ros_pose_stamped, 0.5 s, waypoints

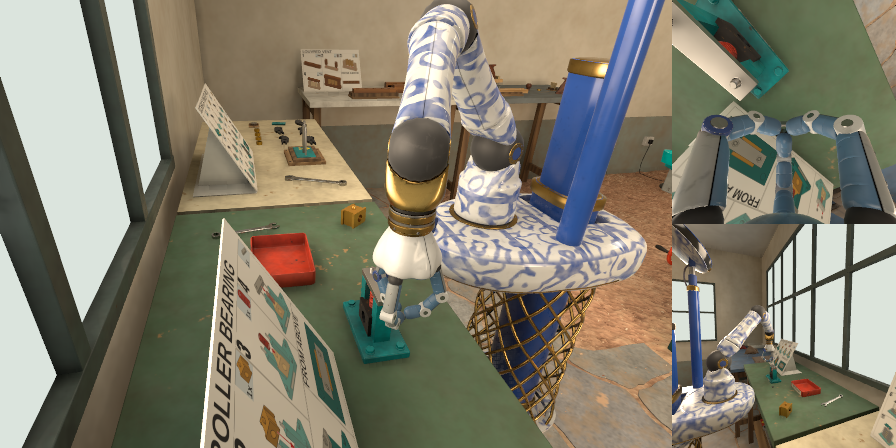R 417 366 113, -1 1 -100, -30 95 1, 8, tips 0 -12 131, 11 5 132, -10 6 132. Base. Camera 624 802 508, -21 -86 -46, -97 22 2
pose: {position: {x: 0.4167, y: 0.3657, z: 0.1133}, orientation: {x: 0.153, y: -0.988, z: -0.005, w: 0.003}}
gripper: {position: 0.0077}
thumb: {thumb_x: 0.0000, thumb_y: -0.0123, thumb_z: 0.1315}
index: {index_x: 0.0105, index_y: 0.0055, index_z: 0.1318}
middle: {middle_x: -0.0098, middle_y: 0.0058, middle_z: 0.1317}
base: {forward: 0.0000, left: 0.0000, turn_left: 0.000}

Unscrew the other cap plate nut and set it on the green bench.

pose: {position: {x: 0.4166, y: 0.3887, z: 0.0764}, orientation: {x: -0.309, y: -0.951, z: -0.003, w: 0.006}}
gripper: {position: 0.0000}
thumb: {thumb_x: 0.0000, thumb_y: -0.0091, thumb_z: 0.1294}
index: {index_x: 0.0055, index_y: 0.0014, index_z: 0.1288}
middle: {middle_x: -0.0058, middle_y: 0.0008, middle_z: 0.1267}
base: {forward: 0.0002, left: 0.0000, turn_left: 0.000}
